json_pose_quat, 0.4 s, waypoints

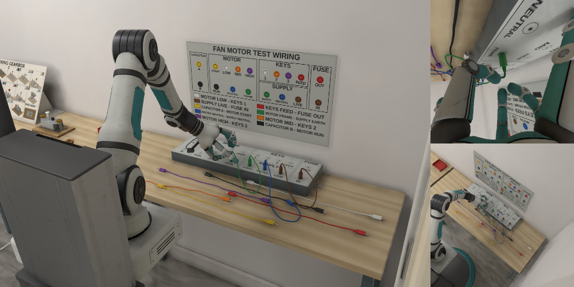R 652 13 101, 48 -59 -65, 68 -22 70, 19, tips 0 -17 132, 119 -33 124, 10 14 133, -10 14 132, -112 -36 129. Base. Camera -489 -626 814, 75 47 -46, 50 -86 -5
{"arm": {"position": [0.652, 0.013, 0.101], "rotation": [0.415, 0.778, 0.469, 0.056], "gripper": 0.019, "thumb": [0.000, -0.017, 0.132], "index": [0.119, -0.033, 0.124], "middle": [0.010, 0.014, 0.133], "ring": [-0.010, 0.014, 0.132], "little": [-0.112, -0.036, 0.129]}, "base": [0.000, 0.000, 0.000]}

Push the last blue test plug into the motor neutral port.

{"arm": {"position": [0.639, 0.022, 0.137], "rotation": [0.265, 0.819, 0.508, 0.030], "gripper": 0.017, "thumb": [0.000, -0.016, 0.133], "index": [0.115, -0.038, 0.126]}}
